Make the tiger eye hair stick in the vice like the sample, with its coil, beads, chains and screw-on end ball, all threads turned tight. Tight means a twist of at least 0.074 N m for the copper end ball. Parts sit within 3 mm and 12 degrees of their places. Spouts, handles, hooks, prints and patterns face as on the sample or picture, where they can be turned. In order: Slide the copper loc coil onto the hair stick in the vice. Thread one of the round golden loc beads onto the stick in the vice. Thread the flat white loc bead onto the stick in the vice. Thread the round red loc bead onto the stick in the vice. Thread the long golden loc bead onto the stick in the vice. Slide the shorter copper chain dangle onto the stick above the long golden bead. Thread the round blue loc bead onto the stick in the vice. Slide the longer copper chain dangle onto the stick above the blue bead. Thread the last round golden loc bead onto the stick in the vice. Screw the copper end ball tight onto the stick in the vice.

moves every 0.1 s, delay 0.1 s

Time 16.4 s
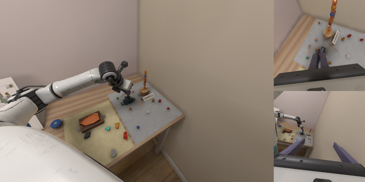C543 R597508238473534590589474537128e617558160 L486611365522587545590500456008e403568310 E528543

hold
hold
hold
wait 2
L496497492500500500508
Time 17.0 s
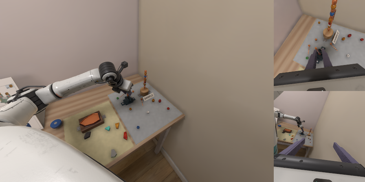C543 R597508238473534590589474537128e617558160 L486611365522587545590500456022e403569310 E528543

L492494483500501500500
L493495471500503500500
L499500464500504500500
L509513467500505500500
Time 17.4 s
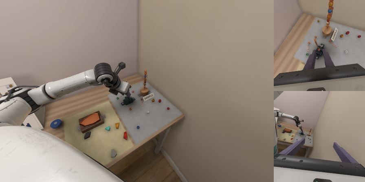C543 R597508238473534590589474537128e617558160 L484609358523586545589500455030e398566307 E528543

L517524476500506500500
L516524487
L510518494500502500500
L504510498
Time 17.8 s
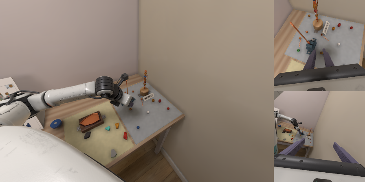C543 R597508238473534590589474537128e617558160 L489617347526586543586500449030e399570305 E528543

L501503500499501500500
hold
L500500500500500500500
L500500500
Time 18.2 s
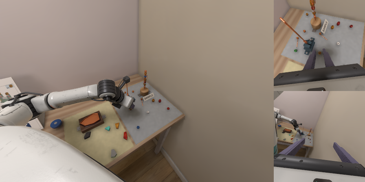C543 R597508238473534590589474537128e617558160 L490619347526587542585500447030e399572305 E528543

L500501500
L500505501
L501511502
L501514503
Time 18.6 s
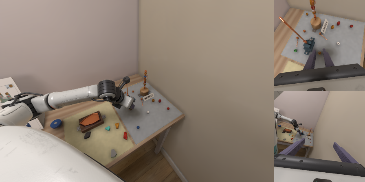C543 R597508238473534590589474537128e617558160 L490620347526587543585500448030e399572305 E528543

L501514502
L501512502
L501509502
hold
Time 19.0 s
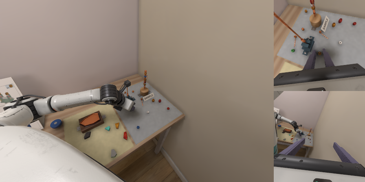C543 R597508238473534590589474537128e617558160 L491626348526587543585500448030e400574304 E528543

hold
hold
L500500500500500500481
hold
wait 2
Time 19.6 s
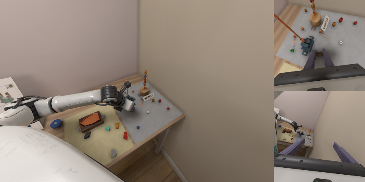C543 R597508238473534590589474537128e617558160 L491627348526587543585500448030e400574304 E528543

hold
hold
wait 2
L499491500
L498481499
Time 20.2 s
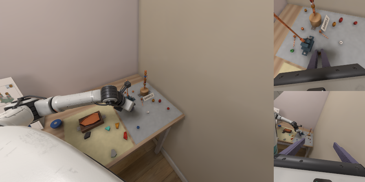C543 R597508238473534590589474537128e617558160 L491627348526587543585500448015e400574304 E528543

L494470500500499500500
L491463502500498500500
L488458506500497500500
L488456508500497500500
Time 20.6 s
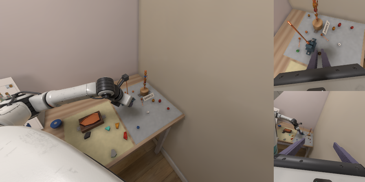C543 R597508238473534590589474537128e617558160 L489615349526586543586500449016e398570305 E528543

L488455511500497501500
L490455513500497501500
L494456516500497500500
L499457519500497500500
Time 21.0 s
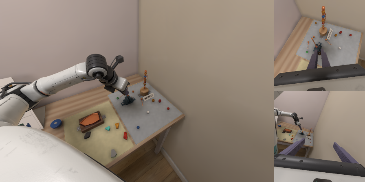C543 R597508238473534590589474537128e617558160 L484595353524586544588500453015e398563309 E528543

L505463521500497500500
L509473520
L508487517
L504498514501499500500
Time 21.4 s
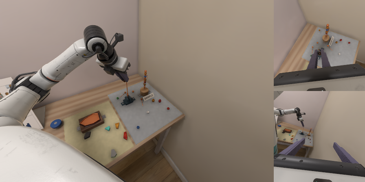C543 R597508238473534590589474537128e616558160 L485579361522587545590500456015e407559316 E528543

L501501508
L501500503
hold
hold
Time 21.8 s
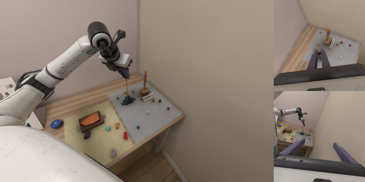C543 R597508238473534590589474537128e617558160 L486579365522586546590500457015e409559318 E528543

L500501500
L500503500
L500504500
L500505499
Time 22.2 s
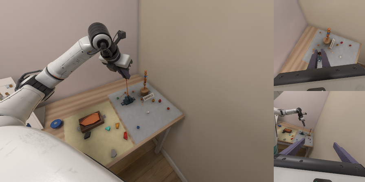C543 R597508238473534590589474537128e617558160 L486579365522586546590500457015e409559318 E528543

L500505499
L500505500
L500505500
L500503500
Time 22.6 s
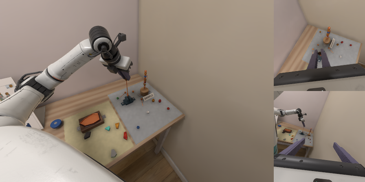C543 R597508238473534590589474537128e617558160 L486582365522586546590500457015e409560317 E528543

hold
hold
L500507500
L500515500
L500522500
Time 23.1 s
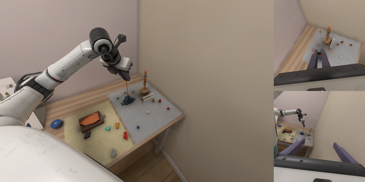C543 R597508238473534590589474537128e617558160 L486583365522586546590500457015e408561316 E528543

L500526500
L500530500
L500531500
L500529500
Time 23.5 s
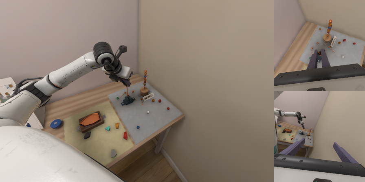C543 R597508238473534590589474537128e617558160 L486594365522586546590500457015e405564313 E528543

L500526500
L500520500
L500513500500500500514
L499506500
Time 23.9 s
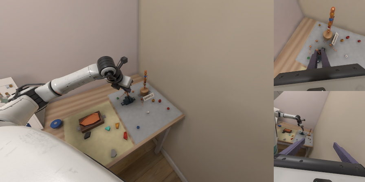C543 R597508238473534590589474537128e617558160 L486606365522586546590500457015e403567310 E528543

hold
hold
hold
hold
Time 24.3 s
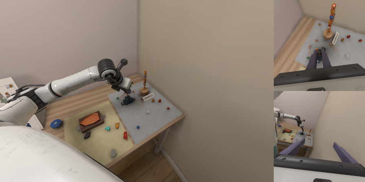C543 R597508238473534590589474537128e617558160 L486607365522586546590500457029e403568310 E528543

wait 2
L498496491500501500500
L496493481500501500503
L500493471500503500500
L510496465500505500500
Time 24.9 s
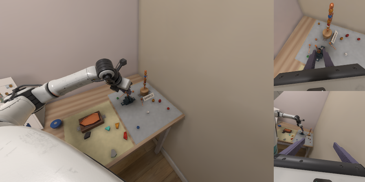C543 R597508238473534590589474537128e617558160 L485605361522586545590500456029e401567309 E528543

L526503468499506500500
L540511475499507500500
L546516481500507500500
L546518484500507500500
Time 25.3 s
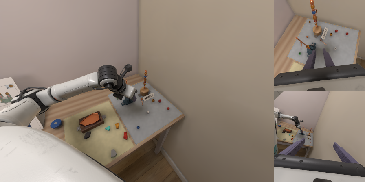C543 R597508238473534590589474537128e617558160 L496607348526586543586500448032e407571311 E528543

L542520487500507500500
L537520489500506500500
L525518493
L514515497500502499500
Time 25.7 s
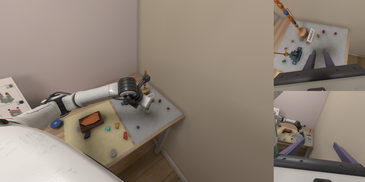C543 R597508238473534590589474537128e617558160 L514615342530587540580501440032e422580313 E528543

L506509499
L501503500
hold
hold
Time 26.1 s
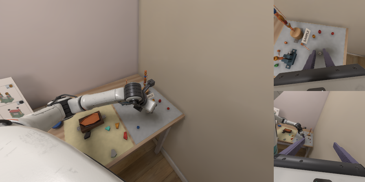C543 R597508238473534590589474537128e617558160 L518619341531586540579500439032e424582312 E528543

L500505501
L501511502
L501515502
L502514501
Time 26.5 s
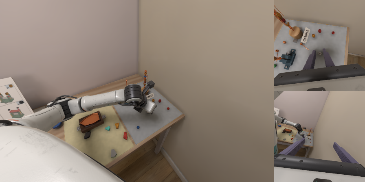C543 R597508238473534590589474537128e617558160 L518622342531586540579500439032e424582312 E528543

L501512502
L501509501
hold
hold
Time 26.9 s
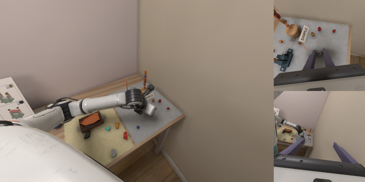C543 R597508238473534590589474537128e617558160 L518627342531586540579500439032e424584310 E528543

L500500500499500501480
hold
L500500501500500500500
L500500500
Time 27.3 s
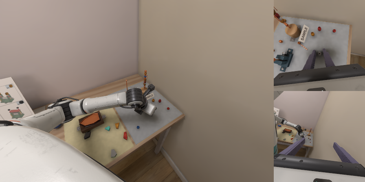C543 R597508238473534590589474537128e617558160 L518627342530587539579500439032e424584311 E528543

hold
hold
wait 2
L498490501
L495478502500499500500e498490508
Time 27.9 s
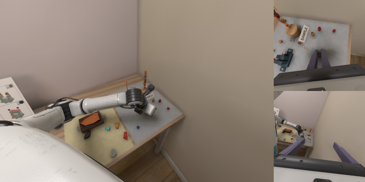C543 R597508238473534590589474537128e617558160 L518627342531587539579500439015e424584310 E528543

L489467506500497500500
L483460510500496500500
L478457514500495500500
L475456517500494501500
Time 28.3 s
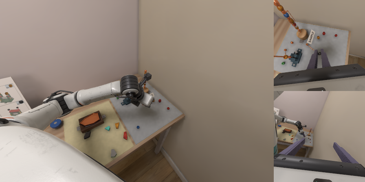C543 R597508238473534590589474537128e617558160 L513611346529586541582500442015e422578314 E528543

L473457519500494501500
L473458520500494500500
L472459521500494500500
L472461522500494500500
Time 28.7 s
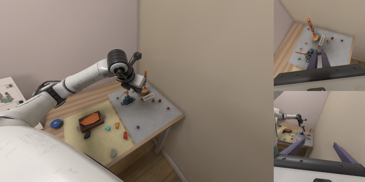C543 R597508238473534590589474537128e617558160 L501592354525586543587500450015e417569317 E528543

L472466523500495500500
L474472521500496500500
L479485517
L485496512
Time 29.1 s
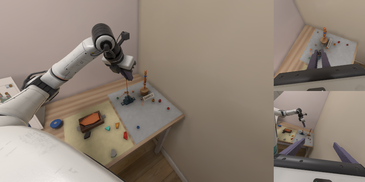C543 R597508238473534590589474537128e617558160 L489579363523587545590499456015e412561319 E528543

L492501506500499501500
hold
hold
L501500500
